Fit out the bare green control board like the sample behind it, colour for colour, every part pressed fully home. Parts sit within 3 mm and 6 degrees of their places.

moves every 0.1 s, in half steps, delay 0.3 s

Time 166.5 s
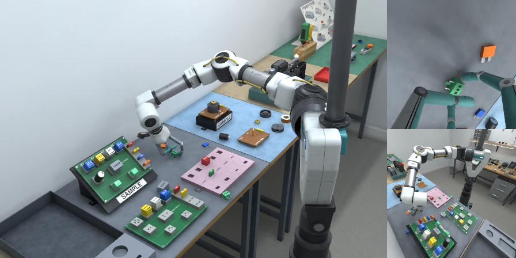C531 R470778658528588538552453571050t500537673i525514700m475514700e527674654

R513484511447502539500
R513486511444502541500
R513488513441500542500
R513488513443500543500
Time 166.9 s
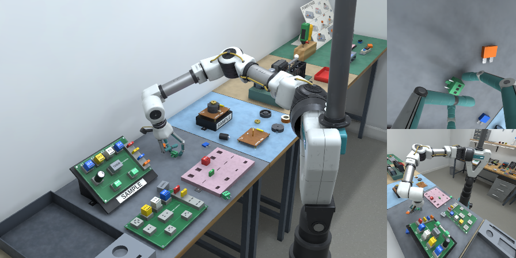C531 R470777658516596521558473577050t500537673i525514700m475514700e542673665

R515492514443500543500
R515496514443502543500
R515498514443502543500
R513500515446502540500
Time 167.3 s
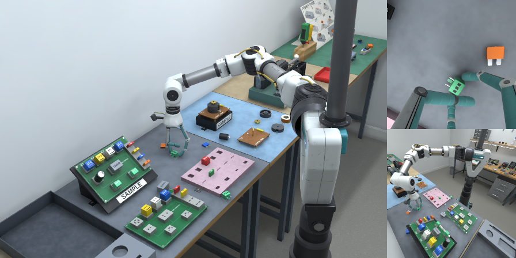C531 R471776658494599490559511580050t500537673i525514700m475514700e560677674

R511502514453502537500
R508504511462502532500
R507504508469502527500
R505500503480502517500
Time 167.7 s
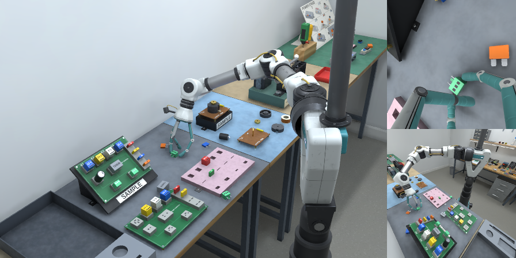C531 R471775658469586458552552568050t500537673i525514700m475514700e578683678

R503498499
hold
hold
hold
